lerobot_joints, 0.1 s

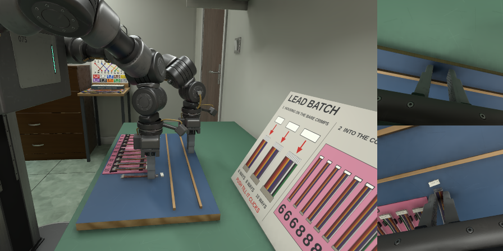R joints 103 21 -125 99 -58 8 -21, 526 -195 32, -1 0 -100, 13 -99 0, 13. L joints 92 -20 -132 32 -66 37 -23, 638 -4 33, 0 0 -100, 14 -99 0, 28. Torso joints 644. Camera 625 -760 339, 1 96 -28, 100 0 2
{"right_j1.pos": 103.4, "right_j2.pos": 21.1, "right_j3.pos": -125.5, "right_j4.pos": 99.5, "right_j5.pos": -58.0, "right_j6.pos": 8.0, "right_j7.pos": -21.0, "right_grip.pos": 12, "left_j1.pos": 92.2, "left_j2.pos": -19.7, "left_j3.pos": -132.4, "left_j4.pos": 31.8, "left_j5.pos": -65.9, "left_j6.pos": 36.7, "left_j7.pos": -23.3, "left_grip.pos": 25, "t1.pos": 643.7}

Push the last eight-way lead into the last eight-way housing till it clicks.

{"right_j1.pos": 103.4, "right_j2.pos": 20.4, "right_j3.pos": -125.4, "right_j4.pos": 98.2, "right_j5.pos": -58.1, "right_j6.pos": 8.6, "right_j7.pos": -21.3, "right_grip.pos": 0, "left_j1.pos": 92.8, "left_j2.pos": -18.0, "left_j3.pos": -128.6, "left_j4.pos": 35.7, "left_j5.pos": -66.8, "left_j6.pos": 32.9, "left_j7.pos": -23.0, "left_grip.pos": 25, "t1.pos": 643.7}
